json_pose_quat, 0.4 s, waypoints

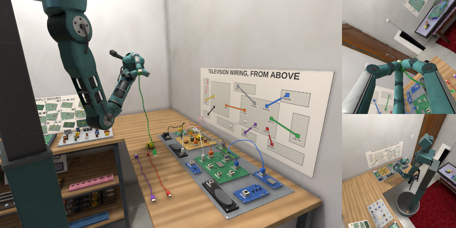R 276 -132 1268, -38 -91 -17, 2 18 -98, 8, tips 0 -7 151, 13 8 151, -13 7 151. Base. Camera -110 -704 1294, 66 70 -28, 72 -69 -5
{"arm": {"position": [0.276, -0.132, 1.268], "rotation": [0.143, -0.132, -0.753, 0.628], "gripper": 0.008, "thumb": [0.000, -0.007, 0.151], "index": [0.013, 0.008, 0.151], "middle": [-0.013, 0.007, 0.151]}, "base": [0.000, 0.000, 0.000]}

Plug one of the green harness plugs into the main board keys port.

{"arm": {"position": [0.280, -0.130, 1.268], "rotation": [0.144, -0.131, -0.753, 0.629], "gripper": 0.016, "thumb": [0.000, -0.006, 0.151], "index": [-0.020, -0.010, 0.124], "middle": [0.019, -0.011, 0.125]}, "base": [-0.009, 0.000, -0.045]}
